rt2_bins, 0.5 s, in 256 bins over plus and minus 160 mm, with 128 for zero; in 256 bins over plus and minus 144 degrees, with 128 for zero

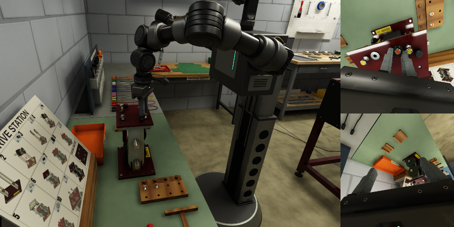R 455 -333 1123, 25 40 -88, -85 53 0, 100. L 570 179 1027, 0 0 -100, 50 86 0, 20. Camera 667 950 1394, -24 -87 -43, -97 24 4

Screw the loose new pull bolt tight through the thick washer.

0 128 128 128 128 128 128 24 128 128 128 128 128 123 237
